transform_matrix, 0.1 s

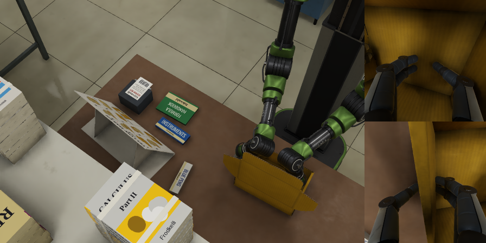R 544 -73 23, -1 11 -99, -10 99 11, 28, tips 0 -18 144, 12 27 146, -12 27 147. L 529 103 25, 3 -24 -97, -11 96 -25, 29, tips 0 23 145, 12 -22 146, -12 -23 146. Base. Camera 1323 248 1730, -40 -34 -85, -61 79 -3
right matrix: -0.995 -0.103 -0.011 0.544 -0.104 0.988 0.113 -0.073 -0.001 0.113 -0.994 0.023; gripper: 0.028; thumb: 0.000 -0.018 0.144; index: 0.012 0.027 0.146; middle: -0.012 0.027 0.147
left matrix: -0.994 -0.108 0.034 0.529 -0.113 0.963 -0.243 0.103 -0.007 -0.246 -0.969 0.025; gripper: 0.029; thumb: 0.000 0.023 0.145; index: 0.012 -0.022 0.146; middle: -0.012 -0.023 0.146
base: 0.000 0.000 0.000

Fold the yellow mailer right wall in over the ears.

right matrix: -0.995 -0.102 -0.013 0.546 -0.103 0.989 0.107 -0.077 0.002 0.107 -0.994 0.023; gripper: 0.000; thumb: 0.000 0.011 0.128; index: 0.012 0.000 0.137; middle: -0.012 0.000 0.137
left matrix: -0.994 -0.108 0.027 0.526 -0.111 0.960 -0.258 0.104 0.001 -0.260 -0.966 0.010; gripper: 0.055; thumb: 0.000 0.049 0.148; index: 0.012 -0.023 0.146
